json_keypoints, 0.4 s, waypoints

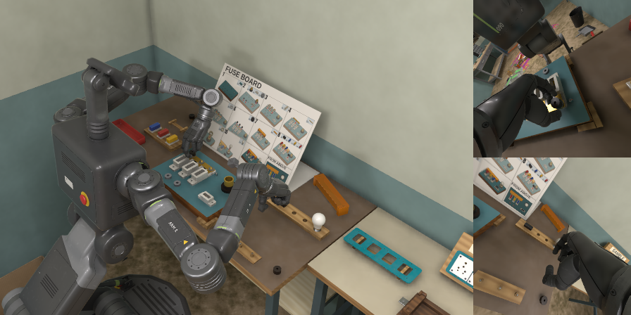R 359 -417 171, 0 0 -100, 100 0 0, 15, tips 18 25 107, 17 68 108, 6 43 74, -10 40 66, -21 39 60. L 430 68 77, 0 0 -100, 99 17 0, 32, tips 15 -24 124, 24 -70 125, 6 -72 125, -10 -40 64, -22 -40 57. Base. Camera -507 -1193 1272, 53 58 -62, 74 -67 1
{"right": {"points": [359.3, -417.0, 291.4, 341.3, -416.5, 171.5, 376.8, -416.5, 171.4], "thumb": [17.6, 25.4, 106.8], "index": [17.2, 68.3, 108.0], "middle": [6.5, 43.4, 73.9], "ring": [-10.0, 40.3, 66.2], "little": [-21.1, 39.2, 59.6]}, "left": {"points": [430.0, 67.9, 196.8, 455.4, 72.4, 76.7, 403.8, 63.4, 76.9], "thumb": [15.5, -23.7, 124.3], "index": [23.8, -70.0, 125.2], "middle": [6.3, -72.2, 124.8], "ring": [-10.1, -39.8, 63.6], "little": [-21.6, -39.7, 57.3]}, "base": [0.0, 0.0, 0.000]}

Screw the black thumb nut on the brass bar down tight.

{"right": {"points": [358.9, -416.1, 291.8, 340.8, -415.8, 171.8, 376.5, -415.8, 171.8], "thumb": [17.6, 26.2, 106.8], "index": [17.2, 68.4, 108.1], "middle": [6.5, 43.2, 73.6], "ring": [-10.1, 40.2, 65.5], "little": [-21.2, 39.2, 59.3]}, "left": {"points": [430.3, 70.0, 197.6, 442.5, 93.4, 77.7, 419.0, 47.4, 77.5], "thumb": [15.8, -23.8, 124.3], "index": [23.7, -69.3, 125.3], "middle": [6.3, -70.2, 124.9], "ring": [-10.2, -40.4, 65.6], "little": [-20.6, -38.6, 59.6]}, "base": [-0.1, 0.0, 0.000]}
